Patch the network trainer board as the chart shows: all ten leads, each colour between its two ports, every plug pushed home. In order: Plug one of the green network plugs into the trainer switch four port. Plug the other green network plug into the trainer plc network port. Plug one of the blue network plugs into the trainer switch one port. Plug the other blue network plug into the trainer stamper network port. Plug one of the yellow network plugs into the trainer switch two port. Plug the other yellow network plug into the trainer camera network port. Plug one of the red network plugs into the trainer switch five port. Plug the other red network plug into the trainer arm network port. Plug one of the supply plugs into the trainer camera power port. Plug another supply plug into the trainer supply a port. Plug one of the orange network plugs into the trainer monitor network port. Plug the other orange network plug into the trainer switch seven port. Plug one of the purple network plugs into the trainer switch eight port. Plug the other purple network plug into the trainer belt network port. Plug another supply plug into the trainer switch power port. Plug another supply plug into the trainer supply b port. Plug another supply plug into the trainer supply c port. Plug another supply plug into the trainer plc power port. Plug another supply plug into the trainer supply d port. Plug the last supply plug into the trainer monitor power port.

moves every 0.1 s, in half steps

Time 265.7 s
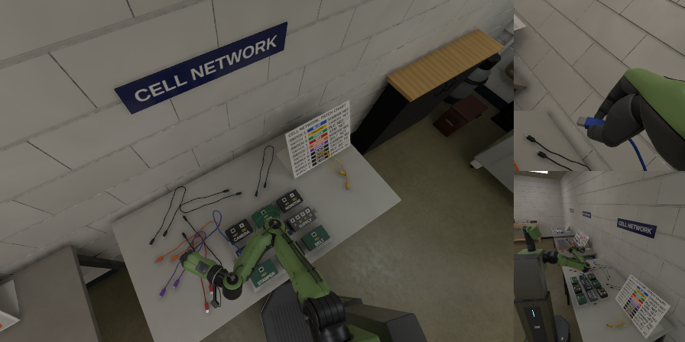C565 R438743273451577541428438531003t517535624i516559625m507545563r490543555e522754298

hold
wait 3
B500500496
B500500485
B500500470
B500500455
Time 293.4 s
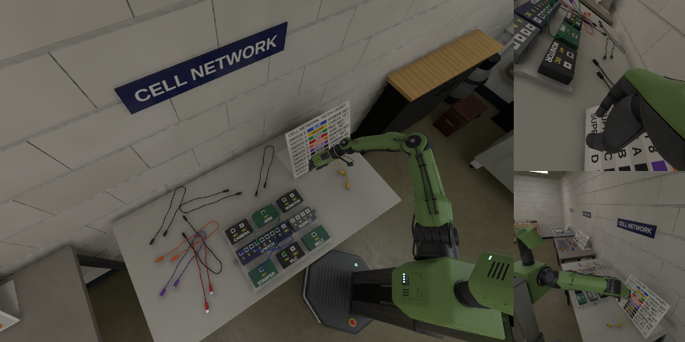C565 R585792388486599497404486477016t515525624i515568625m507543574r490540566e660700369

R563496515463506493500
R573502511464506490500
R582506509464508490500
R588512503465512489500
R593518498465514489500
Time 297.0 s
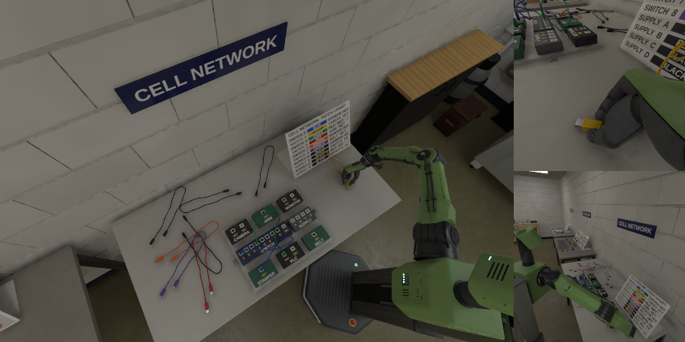C565 R634812376491582444401500515007t516532625i515564626m507543574r490540566e683719362

Rt499505500i501492500
Rt499506499i501492499
Rt499505498
Rt500511496i502487495m500500498r500500498
Rt501517494i503482493m500500497r500500497
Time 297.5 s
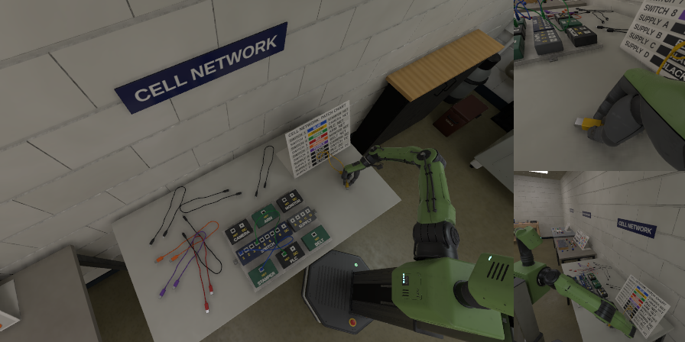C565 R634812376491582444401500516002t516534625i516560627m507543574r490540566e683719362

Rt501518493i503481492m500500497r500500497
Rt500517494i502482493m500500497r500500497
Rm500500497r500500497
Rm500500497r500500497
hold
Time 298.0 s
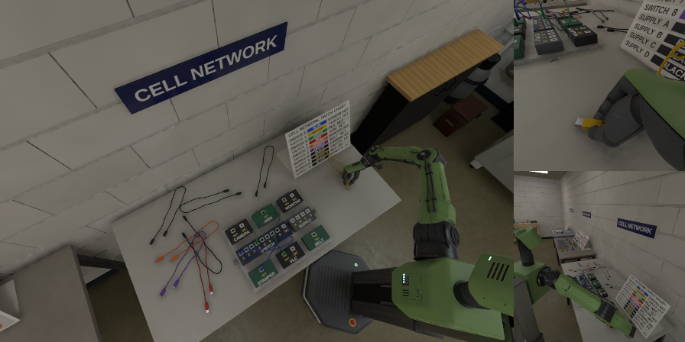C565 R634813376491582444401500515002t516535624i516559626m507543569r490540561e683719362

Rt501517494m500500497r500501497
R503498500t502524490i504476489m500500497
R501486501494498500500t503530487i506470485m500500497r500501498
R500472500489494502500t503528488i505472486m500501497r500501498
R500460503486490502500t502519493i501480492
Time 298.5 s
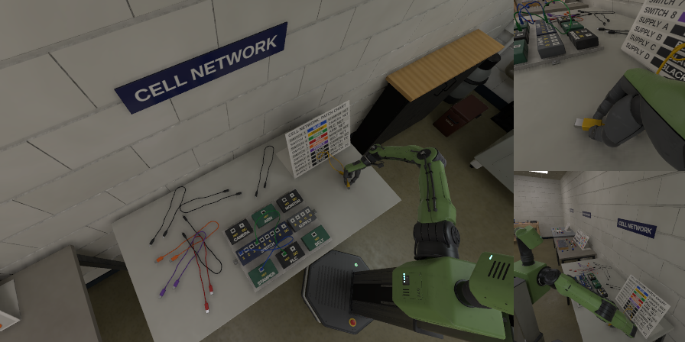C565 R635810376491580441401500514001t515535624i516558626m507544564r490541557e682718362

R490452504483490502500t502514495i502486495m500501498r500501498
R472450502480496499500t503515495r500501499
R453446502479500498500
R442440502478504496500t502515495r500501500
R435436500475506493500
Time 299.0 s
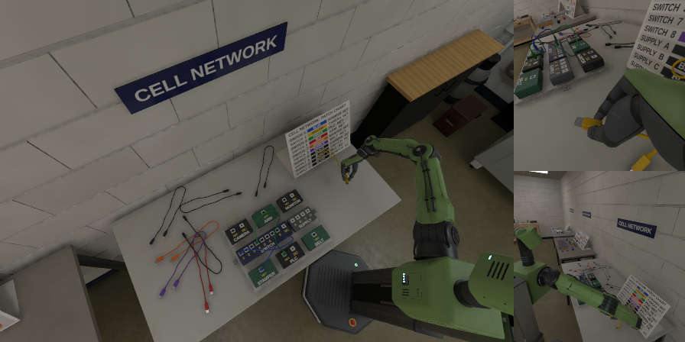C565 R626795376494568427401503511003t517534624i516559626m507545562r490543556e676714365

R431430499475506491500
R429424500475506491500t501518494i503482493
R432418500475506493500t502521492i504480491
R441412500475504493500t502524491i504477490
R450408502476502495500t502527489i504474488
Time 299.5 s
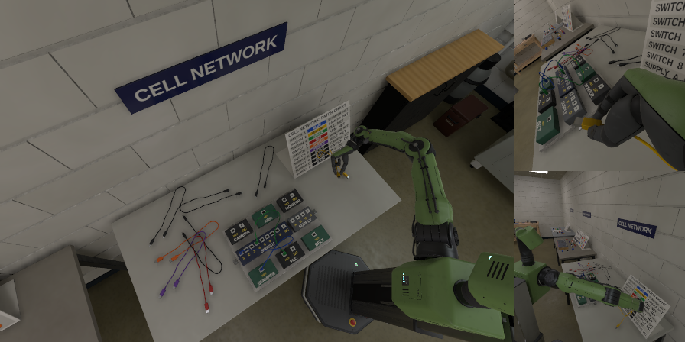C565 R607773376495549413402514513002t517535624i518558626m507545562r490543556e667707368

R460404504479500498500t503529487i503472486
R470400506479498501500t504530486i502470484
R479398506480496502500i504470485
R487396507484492504500t505530486
R493394507487492504500
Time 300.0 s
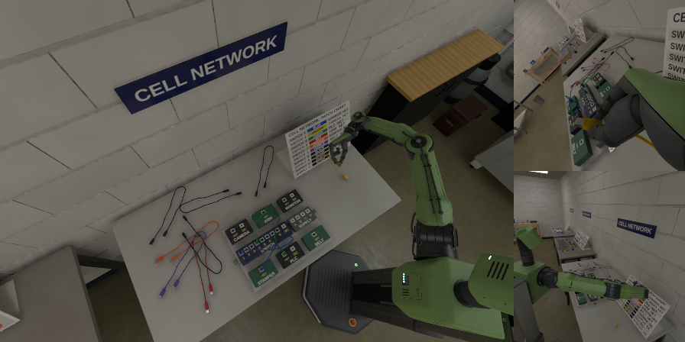C565 R600745378499533406401516507001t516535624i516559626m507545562r490543556e663701368

R498394507490492507500
R505394506493490510500
R511392506495490510500
R514392503500490511500
R517394501501490513500
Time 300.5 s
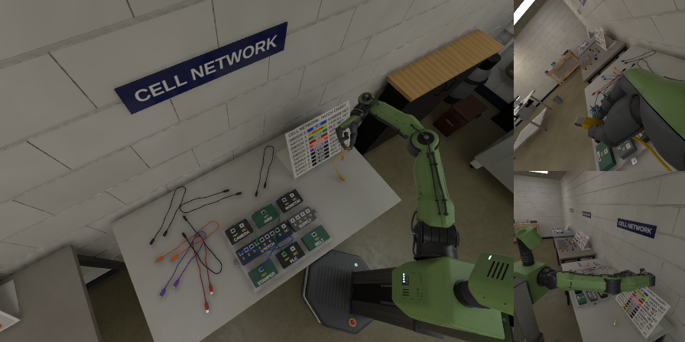C565 R601715380505529404400508497001t516535624i516559626m507545562r490543556e662693368

R518394499504492513500
R520392498507494513500
R521392494507496513500
R522392491508498514500
R522394488511500515500
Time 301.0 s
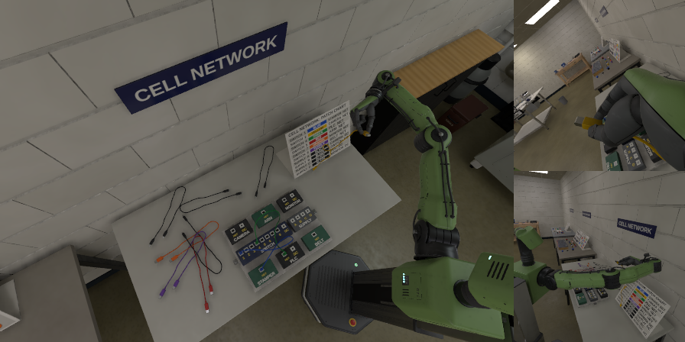C565 R607686380505536407400496493001t516535624i516559626m507545562r490543556e664683366

R523394484514502515500t503524490i504476489
R525392483516504515500t503520492i504479491
R528394480521508516500t502514496i501485495
R528400477521508516500i499485494
R526410476516508515500t503516495i501484494
